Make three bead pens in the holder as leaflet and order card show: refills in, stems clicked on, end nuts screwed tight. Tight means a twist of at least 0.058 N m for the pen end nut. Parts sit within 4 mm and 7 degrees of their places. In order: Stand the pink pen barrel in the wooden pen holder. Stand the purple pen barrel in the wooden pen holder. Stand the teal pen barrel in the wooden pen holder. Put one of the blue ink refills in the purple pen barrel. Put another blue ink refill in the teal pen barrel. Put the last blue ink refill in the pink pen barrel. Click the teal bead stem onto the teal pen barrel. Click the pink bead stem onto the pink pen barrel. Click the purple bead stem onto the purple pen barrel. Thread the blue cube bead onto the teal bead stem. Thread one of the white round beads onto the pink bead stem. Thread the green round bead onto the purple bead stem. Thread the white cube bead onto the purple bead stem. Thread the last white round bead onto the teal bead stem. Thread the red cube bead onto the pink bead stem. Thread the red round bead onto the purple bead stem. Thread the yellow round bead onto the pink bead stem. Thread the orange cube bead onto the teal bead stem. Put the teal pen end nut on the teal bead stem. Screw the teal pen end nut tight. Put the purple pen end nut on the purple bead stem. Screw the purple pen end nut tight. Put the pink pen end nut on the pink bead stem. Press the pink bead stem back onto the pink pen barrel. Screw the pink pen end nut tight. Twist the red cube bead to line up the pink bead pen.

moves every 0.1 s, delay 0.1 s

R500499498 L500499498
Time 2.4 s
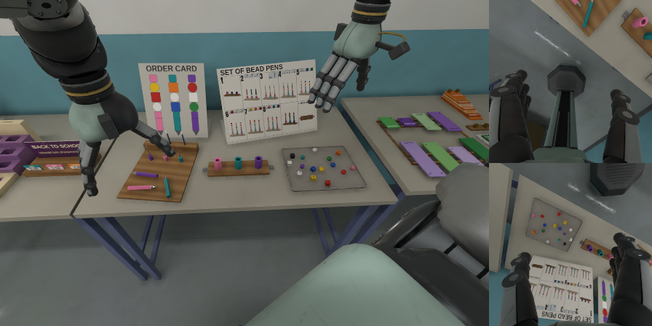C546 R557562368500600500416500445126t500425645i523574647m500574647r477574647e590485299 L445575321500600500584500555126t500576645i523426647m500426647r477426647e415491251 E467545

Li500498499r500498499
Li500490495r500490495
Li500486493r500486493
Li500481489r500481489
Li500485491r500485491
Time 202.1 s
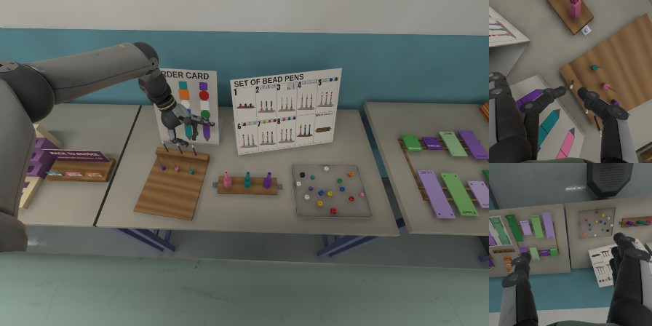C559 R628557312500600500400500504126t500425645i523574647m500574647r477574647e614480237 L449659368527595483429507430017t500520645i523401632m500485646r477398630e406559317 E502559

Lt500501501i500498498r500498498
Li500495495r500495495
L500500499i500496496r500497498
Li500498498r500495496
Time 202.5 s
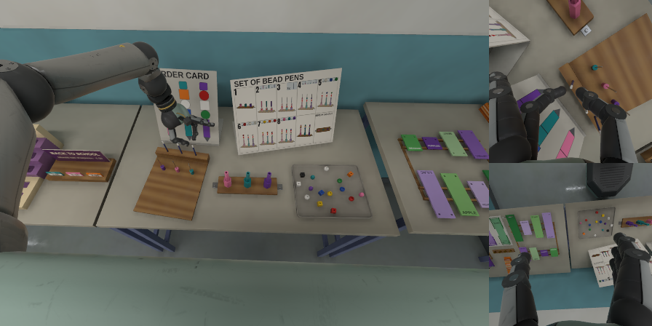C559 R628557312500600500400500504126t500425645i523574647m500574647r477574647e614481237 L449659368527595483429507430014t500518644i523402633m500486646r477402633e406559317 E502559

L500499498
hold
hold
hold
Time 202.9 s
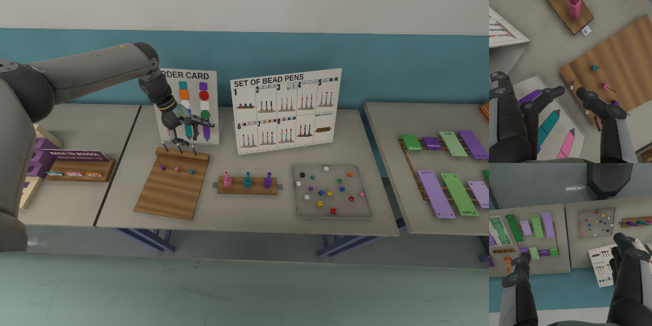C559 R628557312500600500400500504126t500425645i523574647m500574647r477574647e614480237 L449659368527595483429507430018t500518645i523404635m500483647r477399630e406559317 E502559

L499505498
L499510498
L499512498
L500511498
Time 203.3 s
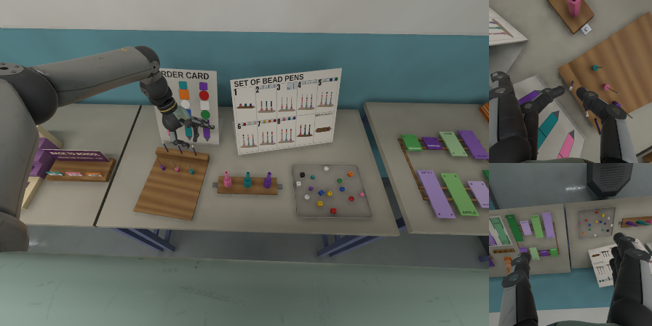C559 R628557312500600500400500504126t500425645i523574647m500574647r477574647e614480237 L449661368527595483429507430018t500518645i523404635m500483647r477399630e407560317 E502559

L500509498
L499506499
L499503499
hold
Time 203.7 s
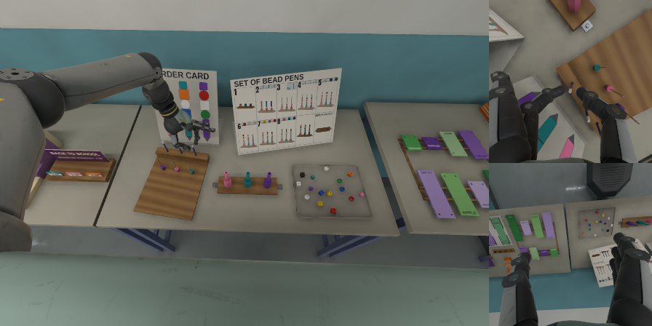C559 R628557312500600500400500504126t500425645i523574647m500574647r477574647e614481237 L449665368527595483429507430018t500518645i523404635m500483647r477399630e408562317 E502559

hold
Lt500499500i500493494m500502500
Lt500496500m500505500
Lm500505500
Lt500496500m500505500
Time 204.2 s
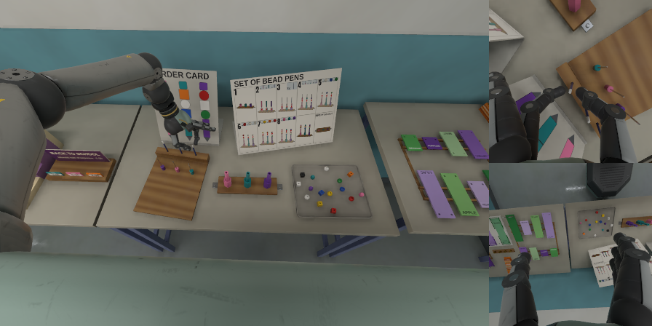C559 R628557312500600500400500504126t500425645i523574647m500574647r477574647e614481237 L449666368527595483429507430013t500517645i523400632m500486647r477399630e408563317 E502559

Lt500496500m500505500
Lt500496500m500505500
Lt500496500m500505500
Lt500496500m500505500
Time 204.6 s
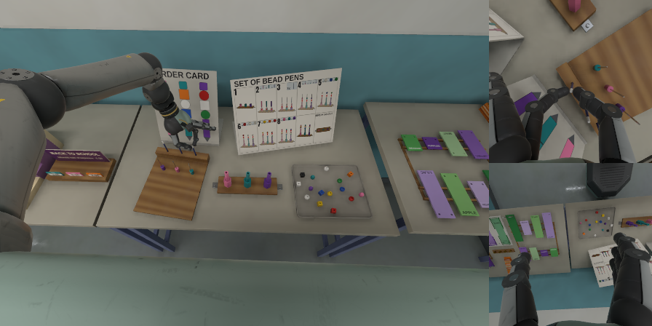C559 R628557312500600500400500504126t500425645i523574647m500574647r477574647e614481237 L449666368527595483429507430004t500513645i523399631m500491647r477399630e408563317 E502559

Lt500499499i500499499m500504498
Lt500498499i500501501m500506497r500501501
Lt500496499i500503502m500507497r500503502
Li500503503m500506498r500504503
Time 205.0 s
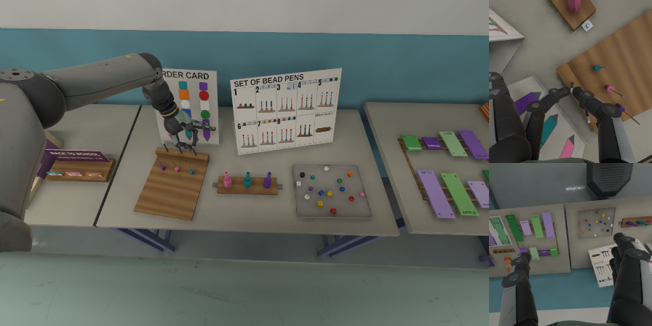C559 R628557312500600500400500504126t500425645i523574647m500574647r477574647e614481237 L449666368527595483429507430002t500512645i523400631m500493647r477399631e408563317 E502559

Lr500503503
Li500505503r500506504
Lt500496498i500503502
L500498498i500503502
L500488498i500503502r500502502
